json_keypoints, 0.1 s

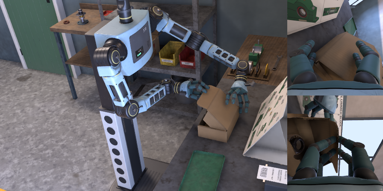R 421 52 180, 100 -2 6, -6 0 100, 0, tips 18 -4 129, 19 9 131, -19 9 131, -19 -4 129. L 572 74 102, 8 -84 -53, -46 -51 73, 100, tips 18 58 131, 19 -58 131, -19 -61 130, -19 58 131. Base. Camera 909 -1330 1160, -44 71 -55, 88 45 -13
{"right": {"points": [301.2, 54.9, 173.1, 421.5, 52.5, 170.0, 420.4, 52.5, 189.9], "thumb": [18.3, -3.7, 129.3], "index": [18.6, 9.3, 130.9], "middle": [-18.6, 9.3, 131.2], "ring": [-18.6, -3.7, 129.1]}, "left": {"points": [562.1, 175.7, 165.1, 544.9, 44.1, 145.6, 599.7, 104.8, 57.6], "thumb": [18.5, 58.4, 131.0], "index": [18.6, -58.0, 131.1], "middle": [-18.6, -61.1, 130.4], "ring": [-18.6, 57.6, 131.2]}, "base": [0.0, 0.0, 0.000]}

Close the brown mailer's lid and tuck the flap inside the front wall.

{"right": {"points": [308.5, 54.9, 149.0, 428.9, 52.4, 147.7, 427.5, 52.4, 167.6], "thumb": [18.3, 12.9, 120.4], "index": [18.6, -21.5, 109.9], "middle": [-18.6, -22.2, 110.3], "ring": [-18.6, 20.1, 113.7]}, "left": {"points": [561.1, 175.5, 164.2, 544.8, 43.7, 144.9, 597.8, 104.8, 56.3], "thumb": [18.5, 58.3, 131.6], "index": [18.6, -58.0, 130.8], "middle": [-18.6, -57.7, 130.9]}, "base": [0.1, -0.1, 0.000]}
